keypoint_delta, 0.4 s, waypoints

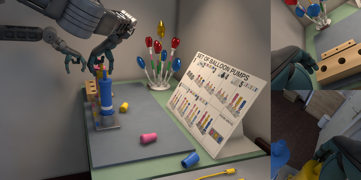R -142 307 937, 0 100 0, -99 0 -15, 45, tips 15 17 125, 24 77 126, 7 76 125, -10 40 63. L -327 390 1223, 0 100 -1, -90 -1 -44, 61, tips 15 -9 125, 23 -84 126, 6 -85 126, -10 -40 66. Base. Camera 1285, 0 38 92, 100 1 0

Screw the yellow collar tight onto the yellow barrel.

R500501500482501478514500523t501521496i499488498m500489497r500500495 Lt500500500i500500500m500500500r500500500 B500500500
